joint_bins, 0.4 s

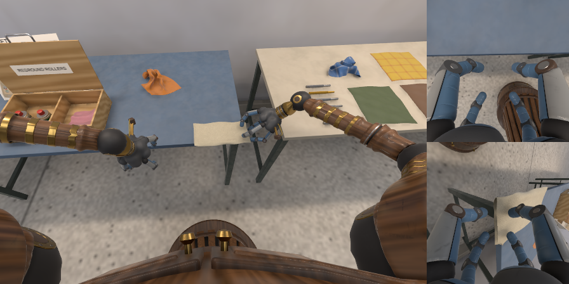R joints 67 64 -107 93 104 -58 -29, 628 -219 5, 0 67 -74, 71 52 47, 70, tips 0 -45 179, 44 0 179, 0 45 179, -44 0 179. L joints 59 96 -132 138 -143 59 51, 500 275 60, 34 0 -94, 66 -72 23, 90, tips 0 55 179, 55 0 179, 0 -55 179, -54 0 179. Torso joints 364. Base. Camera 104 -5 793, 51 -3 -86, -7 -100 0

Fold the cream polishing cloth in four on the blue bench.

124 127 128 132 123 131 136 91 128 128 128 128 128 128 128 128 128 128 128 128 128 128 128 128 128 128 128 118 128 128 128 128 128 128 128 128 128 128 128 128 128 128 128 128
